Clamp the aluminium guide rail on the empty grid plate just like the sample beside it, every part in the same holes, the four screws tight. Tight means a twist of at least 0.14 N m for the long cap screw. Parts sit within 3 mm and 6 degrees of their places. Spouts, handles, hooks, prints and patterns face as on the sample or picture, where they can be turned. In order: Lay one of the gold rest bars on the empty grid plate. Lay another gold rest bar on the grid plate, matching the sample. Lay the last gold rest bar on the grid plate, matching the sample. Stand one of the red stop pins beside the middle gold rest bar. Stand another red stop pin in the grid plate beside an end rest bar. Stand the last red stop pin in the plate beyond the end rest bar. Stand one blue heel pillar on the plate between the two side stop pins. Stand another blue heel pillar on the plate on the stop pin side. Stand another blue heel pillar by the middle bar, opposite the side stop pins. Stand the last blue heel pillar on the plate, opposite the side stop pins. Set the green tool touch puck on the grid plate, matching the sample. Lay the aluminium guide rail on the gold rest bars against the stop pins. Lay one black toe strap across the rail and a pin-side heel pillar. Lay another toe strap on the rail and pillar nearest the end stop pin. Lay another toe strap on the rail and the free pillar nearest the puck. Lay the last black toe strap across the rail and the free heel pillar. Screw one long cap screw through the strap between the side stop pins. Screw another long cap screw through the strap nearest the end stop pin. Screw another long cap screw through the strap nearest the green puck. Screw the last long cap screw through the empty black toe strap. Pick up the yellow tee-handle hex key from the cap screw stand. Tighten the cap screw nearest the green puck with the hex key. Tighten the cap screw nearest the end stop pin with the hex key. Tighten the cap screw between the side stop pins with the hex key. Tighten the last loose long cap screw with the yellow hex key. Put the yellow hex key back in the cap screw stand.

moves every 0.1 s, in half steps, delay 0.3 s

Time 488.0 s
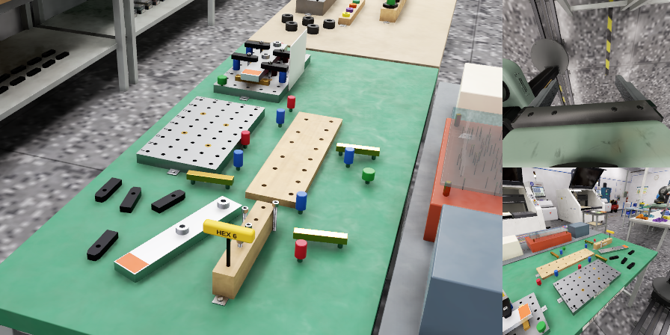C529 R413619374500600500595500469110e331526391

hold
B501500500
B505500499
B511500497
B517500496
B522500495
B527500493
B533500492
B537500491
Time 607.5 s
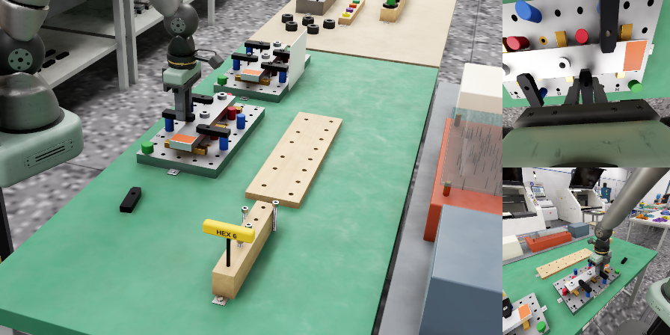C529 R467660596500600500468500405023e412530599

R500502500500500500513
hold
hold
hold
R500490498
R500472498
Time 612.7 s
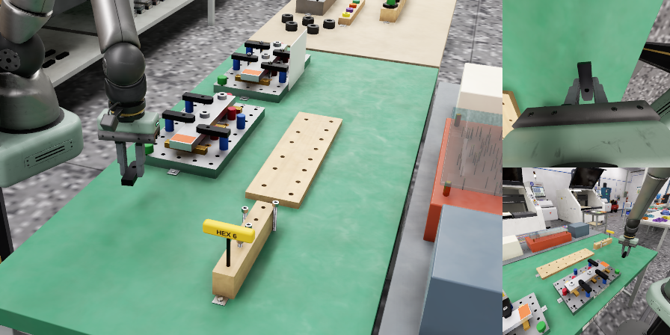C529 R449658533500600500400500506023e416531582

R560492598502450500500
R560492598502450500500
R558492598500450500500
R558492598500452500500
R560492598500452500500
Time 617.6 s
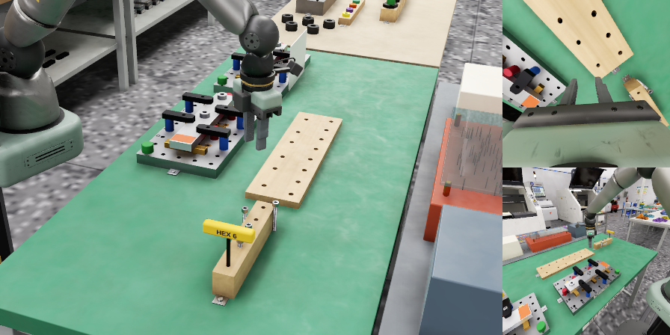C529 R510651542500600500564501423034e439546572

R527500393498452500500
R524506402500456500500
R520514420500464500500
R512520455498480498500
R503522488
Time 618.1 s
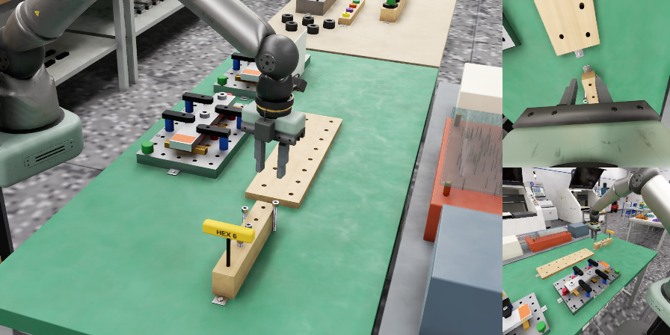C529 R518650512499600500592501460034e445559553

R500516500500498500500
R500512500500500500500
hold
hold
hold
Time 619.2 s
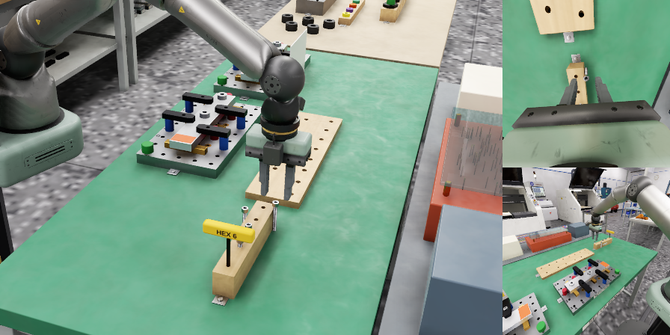C529 R519657506500600500595500469034e447564549

hold
R500500500
R502500500500500500466
hold
R500500500
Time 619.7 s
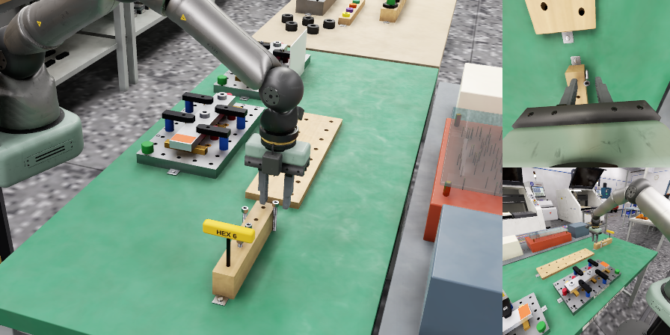C529 R519660507500600500595500469034e447565549

hold
hold
hold
R500482500
R500460500
R500438500
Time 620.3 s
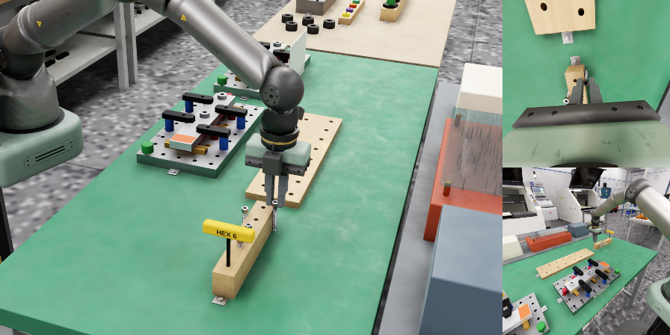C529 R519660507500600500595500469011e448565549

R500430504500498500500
R493440521500486500500
R488458545500472500500
R481476572500458500500
R474486596500444502500
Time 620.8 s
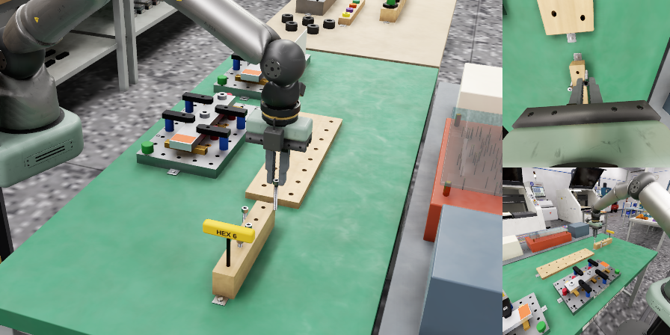C529 R518645508500600500596500473011e443559551

R471490607500436502500
R470492611500432500500
R470492613502432500500
R470490613502432500500
R470492611500432500500
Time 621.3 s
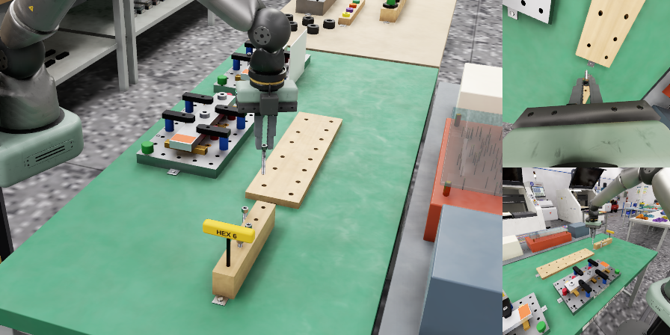C529 R512641534500600499596500526011e433545561

R468492613500432502500
R470492613500432502500
R470492613502432500500
R470490613502432500500
R470490611500434500500
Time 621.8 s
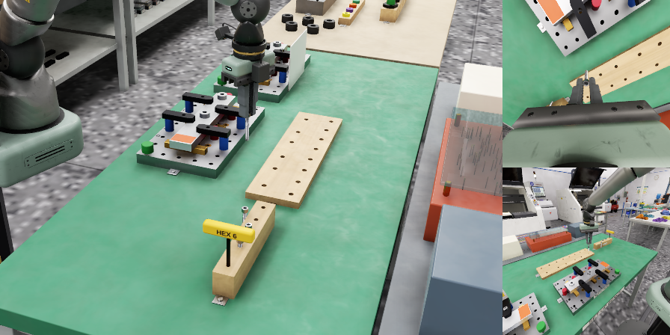C529 R503639566500600499560501580011e424536571

R470492611500434500500
R470494609502436500500
R474500598502442500500
R478508582500450502500
R488516547500472500500
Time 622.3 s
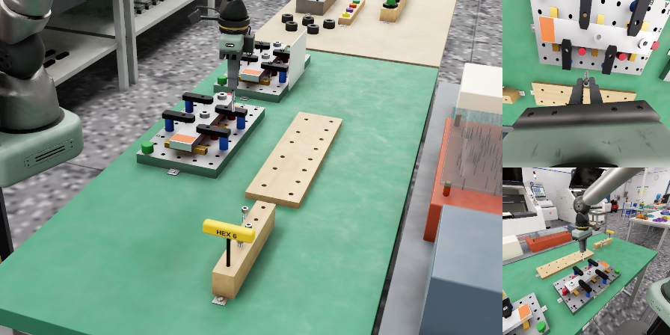C529 R494637597500600500499500600011e418532579

R496522516
R500518498502500500500
R500512498
hold
hold
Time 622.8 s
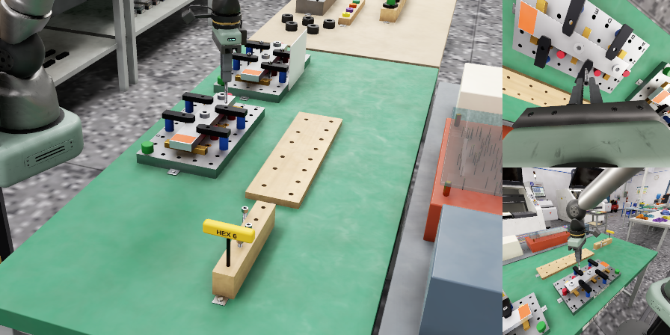C529 R491641608500600500475500597011e420533581

hold
R500504500498500500500
R500510500496500498500
R500514500
R498514500
hold
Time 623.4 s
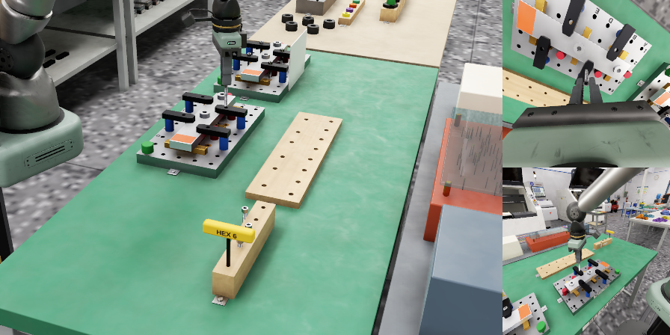C529 R491642608501600499476501597011e421533581

R500502500
hold
hold
R500512500
R500526500
R500532500e521514491
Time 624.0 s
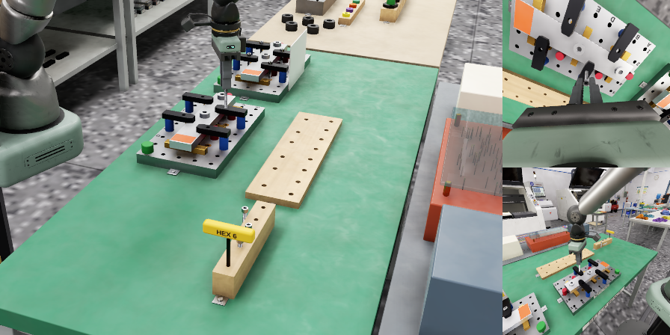C529 R491644608501600499476501597011e422534581

R500532500e522516483
R500530500e520514488
R500526500
R500522500
R500518500
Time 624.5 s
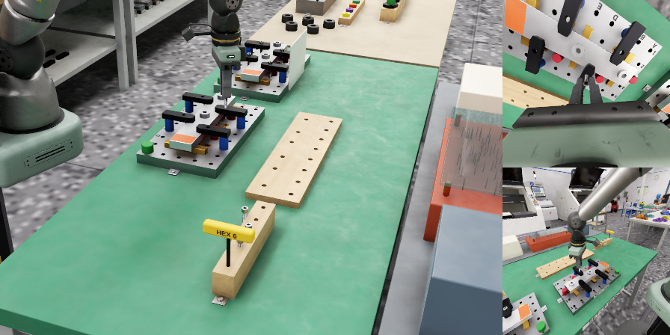C529 R491652608501600499476501597011e427537579

R500512500
hold
hold
R500502500502548500500
R500500500504598502500
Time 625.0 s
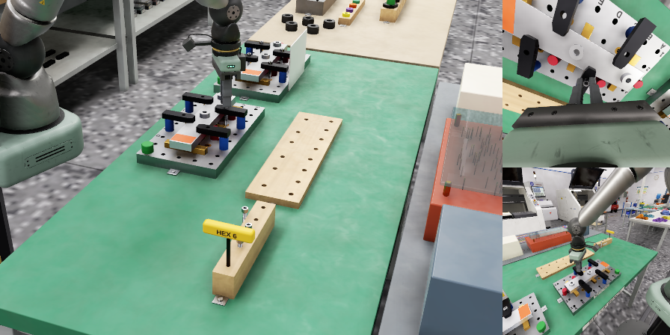C529 R491656608501600499475502597011e429538579

R500500500502614500500
R500500498500616500500
R500500498500616500500
R500500498500614500500
R500500498500616500500
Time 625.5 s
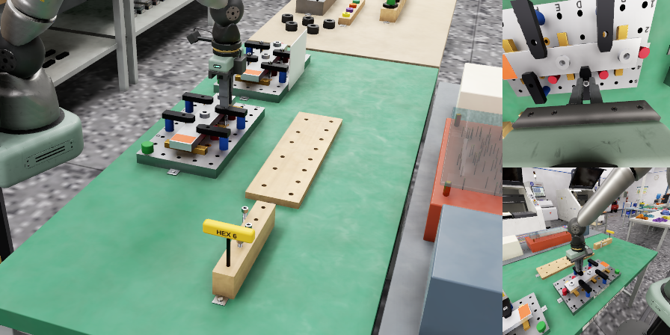C529 R491656608500600500553500585011e428537585

R500500498500616500500
R500500498500614500500
R498500498500614500500
R498500498500616500500
R498500498500616500500
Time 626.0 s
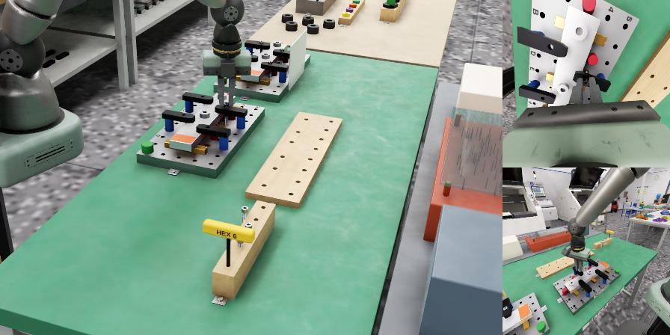C529 R492656608500600500600500490011e426536593

R498500498500616500500
R498500498500614500500
R498500498500614500500
R498500500500616502500
R498500500500616502500
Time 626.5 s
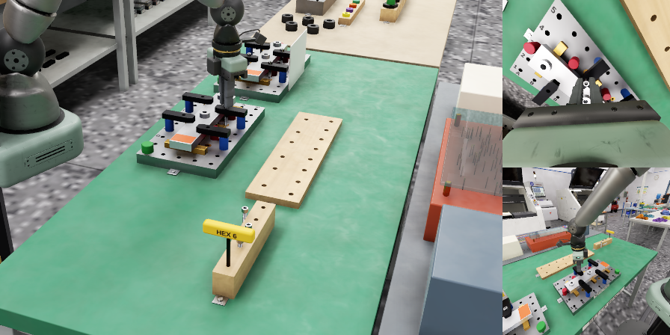C529 R492656608500600501536500407011e425536601

R498500500500614500500
R498500500500614500500
R498500500500614502500
R498500500500614502500
R498500500500616500500
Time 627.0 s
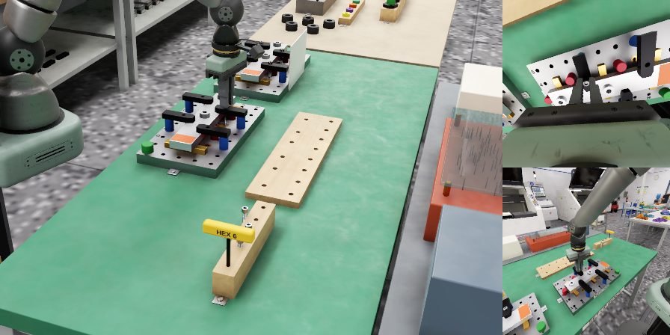C529 R492656608501600500432501426011e423537609

R498500500500616500500
R500500500500614502500
R500500500500614502500
R500500500500614500500
R500500500498614500500
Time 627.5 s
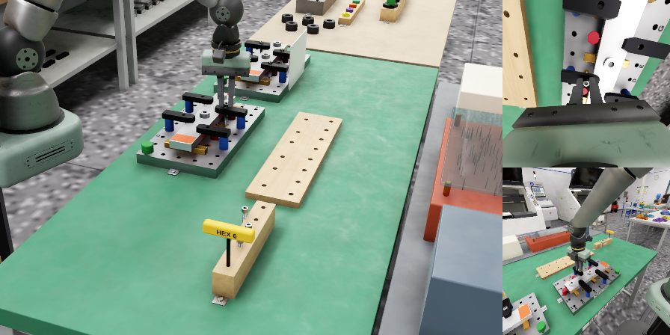C529 R491656608500600500404500528011e422540619

R500500500498606500515
R500500500500566500500
R500502500500522500500
hold
R500500500498492500500
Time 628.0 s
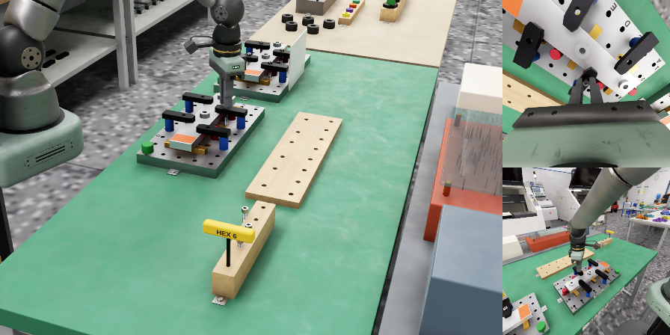C529 R491656608500600500466499594026e421544629

R500500500500452500500
R500500500500408500500
R500498498500390498500
R500498500500386500500
R500500500500388500500
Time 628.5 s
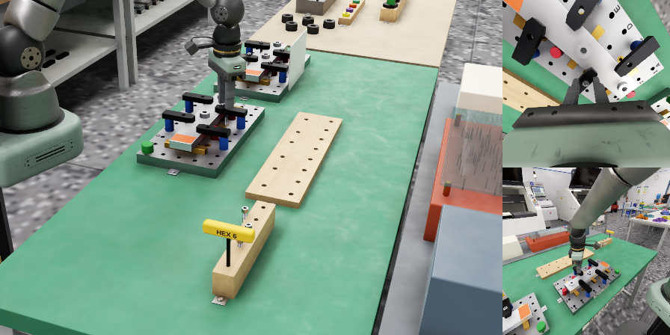C529 R491656608500600500436500577026e422543625

R500500500500388500500
R500500500500386500500
R500500500500386500500
R500500500500388500500
R500500500500388502500
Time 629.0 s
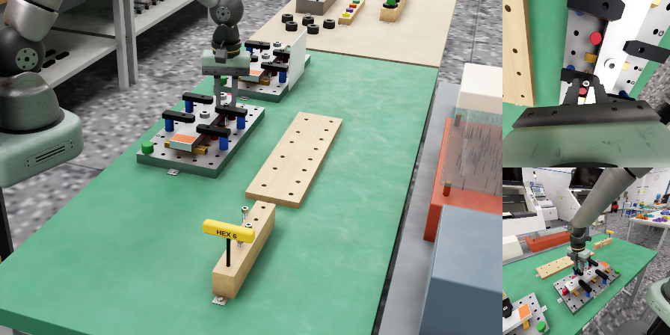C529 R491656608500600500402500479026e423539615

R500500500500386502500
R500500500500386500500
R500500500500388500500
R500500500500388500500
R500500500500386500500
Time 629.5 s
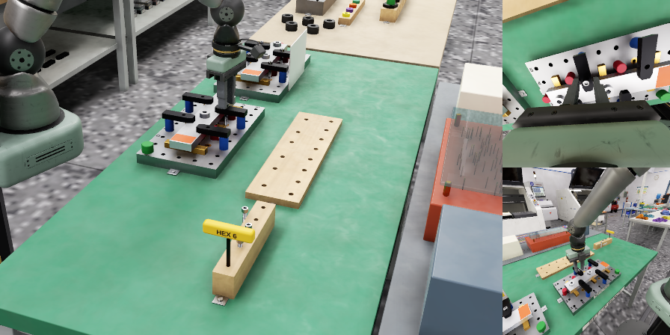C529 R491656608500600500474500403026e424537606

R500500500500386500500
R500500500500388500500
R500500500500388500500
R500500500500388500500
R500500500500386502500
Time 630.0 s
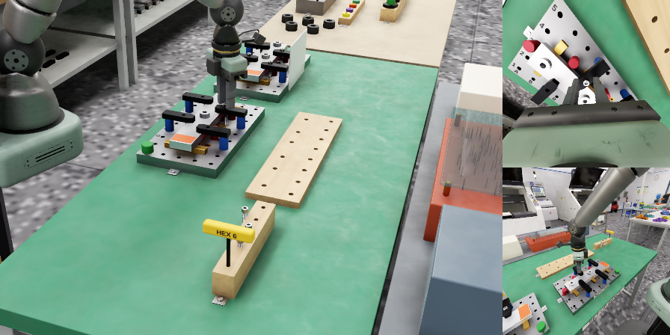C529 R492656608500600500573500432026e425536598

R498500500500386500500
R500500500500388500500
R500500500500388500500
R500500500500386500500
R500500500500386500500
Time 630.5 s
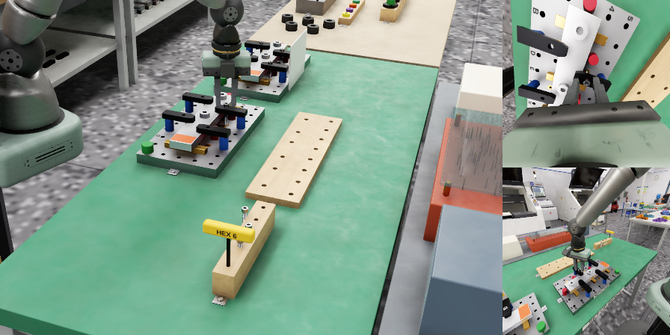C529 R491656608500600500594500534026e427537590

R500500500500396500474
R500500500500436500500
R500500500500478500500
hold
hold
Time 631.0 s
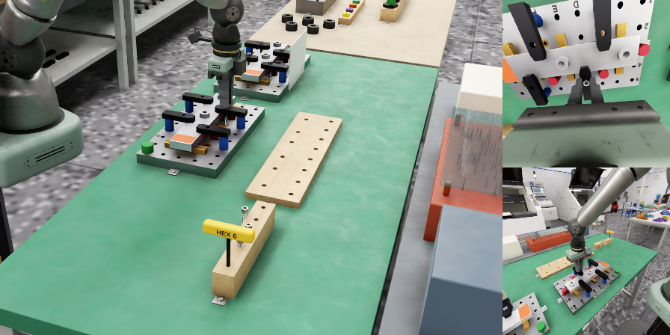C529 R491656608500600500529500596011e428537583

hold
R500500500500550500500
R500500500500598500500
R500500500500612500500
R500500500500612500500
R500500500500612500500
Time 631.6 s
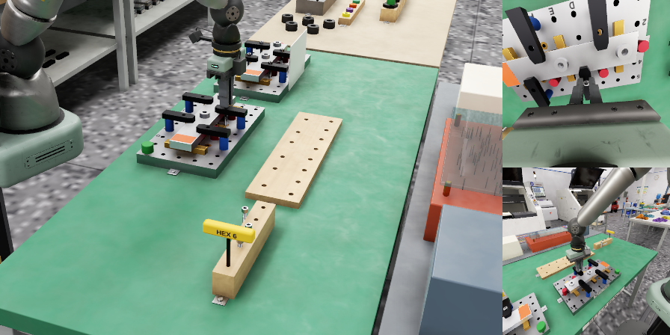C529 R491656608500600500561500579010e428537586

R500500500500614500500
R500500500500614500500
R498500500500612500500
R498500500500612500500
R498500500500612500500
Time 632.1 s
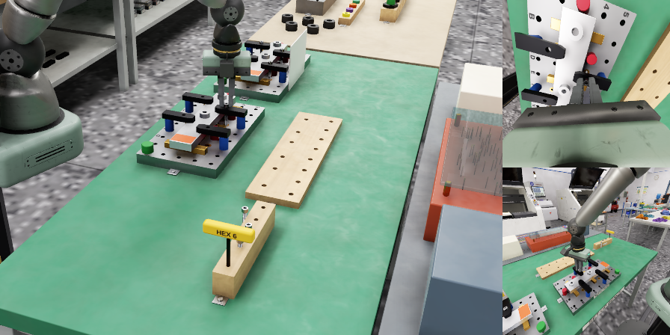C529 R492656608500600500599500483010e426536594

R498500500500614500500
R498500500500614500500
R498500500500612500500
R498500500500612500500
R498500500500614500500
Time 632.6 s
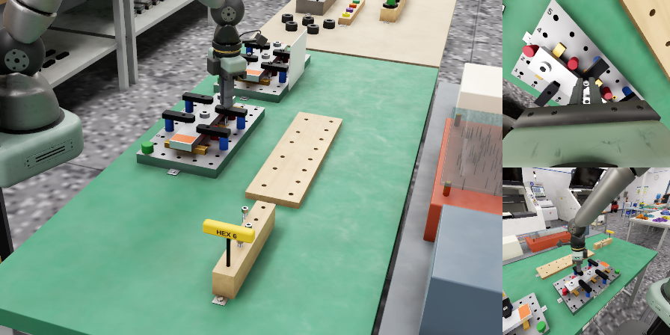C529 R492656608500600500530500405010e425537602

R498500500500614500500
R498500500500612500500
R498500500500612500500
R498500500500614500500
R498500500500614500500
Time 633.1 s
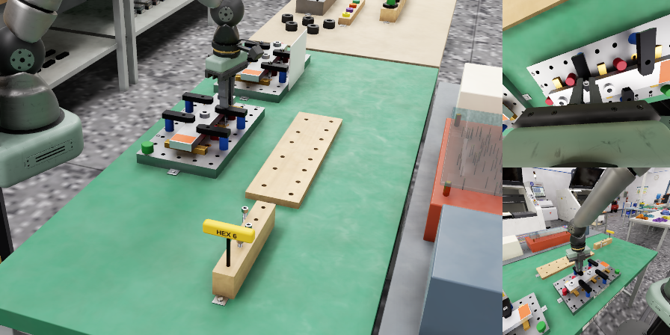C529 R492656608500600500430500429010e423538610

R498500500500612500500
R500500500500612500500
R500500500500614500500
R500500500500614500500
R500500500500612500500
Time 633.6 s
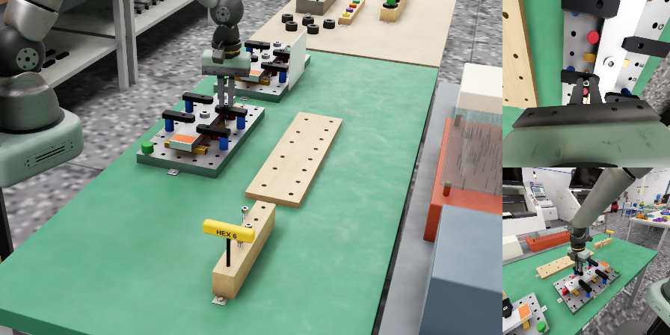C529 R492656608500600500404500529010e422540620

R500500500500604500515
R500500500500564500500
R498502500500522502500
hold
R500500498500490500500
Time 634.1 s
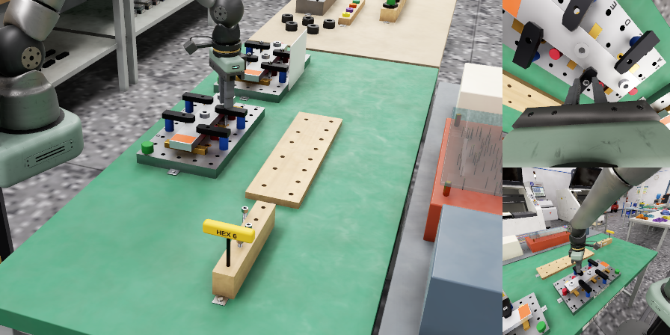C529 R491656608500600500466500594025e421545630

R500500498500450500500
R500500500500408500500
R500500500500390500500
R500500500500388500500
R500500500500388500500
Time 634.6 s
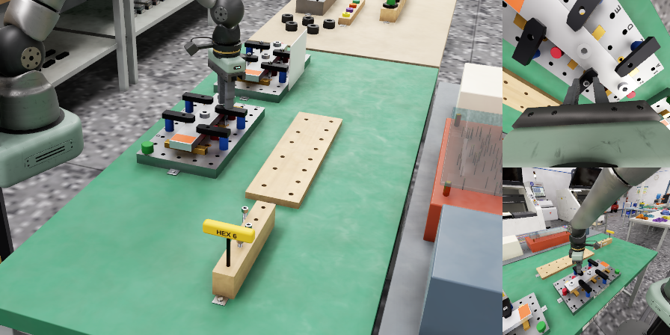C529 R491656608500600500436500577025e422543626

R500500500500386500500
R500500500500386500500
R500498500500388500500
R500500500500388500500
R500500500502388500500
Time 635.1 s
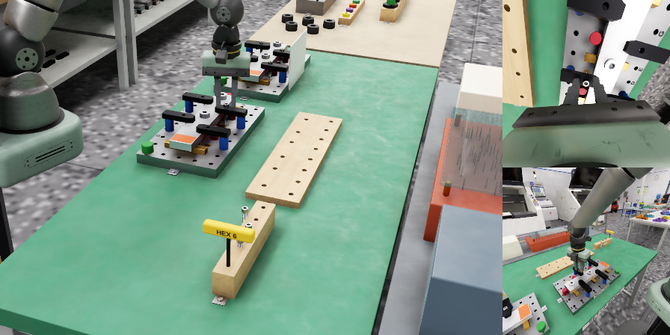C529 R491656608500600500402500479025e423539615

R500500500500388500500
R500500500500388500500
R500500500500386500500
R500500500500386500500
R500500500500388500500
